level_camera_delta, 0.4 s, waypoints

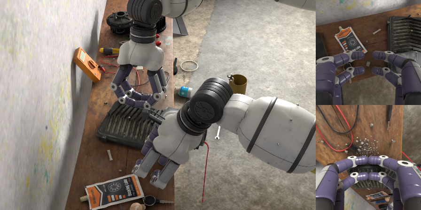R -86 1014 1087, -10 96 -27, 94 0 -33, 0, tips 29 -12 211, 29 10 210, -29 11 208, -29 -11 208. L -43 981 796, -47 87 14, 29 0 96, 23, tips 29 25 211, 29 -24 210, -29 -25 211, -29 25 210. Camera 1035, -1 68 73, 100 2 0

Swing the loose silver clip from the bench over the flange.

R500509500502500499500t500501499i500498498m500501501r500500502 L501495493489438499499i500500500m500500500r500500500
